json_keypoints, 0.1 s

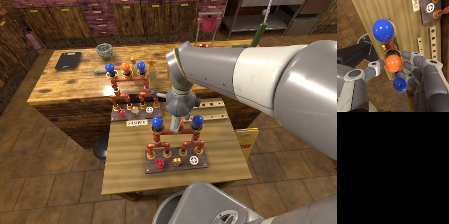R 295 333 397, 0 0 -100, 96 28 0, 50, tips 0 -35 176, 30 31 178, 0 38 179, -30 28 177. Base. Head 32 55. Camera 1 195 922, 48 30 -82, 53 -85 0
{"arm": {"points": [294.9, 332.3, 516.8, 261.7, 323.0, 396.7, 328.7, 342.4, 396.9], "thumb": [0.0, -34.6, 176.3], "index": [30.3, 30.6, 178.0], "middle": [0.0, 38.5, 179.0], "ring": [-30.3, 27.7, 177.4]}, "base": [0.0, 0.0, 0.000], "head": [0.563, 0.965]}

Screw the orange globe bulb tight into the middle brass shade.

{"arm": {"points": [295.5, 333.0, 522.3, 260.5, 316.7, 402.2, 330.8, 350.1, 402.4], "thumb": [0.0, -40.8, 176.3], "index": [30.3, 37.0, 177.8], "middle": [0.0, 39.6, 178.0], "ring": [-30.3, 36.2, 178.3]}, "base": [0.1, 0.0, 0.000], "head": [0.561, 0.965]}
